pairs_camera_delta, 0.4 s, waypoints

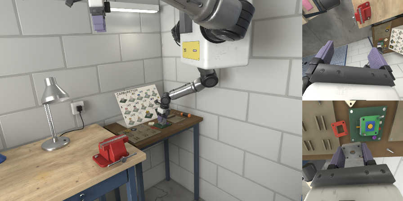R 85 136 1515, -12 87 48, 69 -28 67, 46. L -202 -287 803, 7 96 27, -16 -26 95, 94. Base. Camera 618, -6 -96 -27

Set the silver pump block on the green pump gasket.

R: position x=+0 y=-24 z=+61 rotation rx=-11.9 ry=+9.2 rz=-5.9 grip=-8 | L: position x=+0 y=+0 z=+0 | base forward=+0 left=+0 turn_left=+0.0
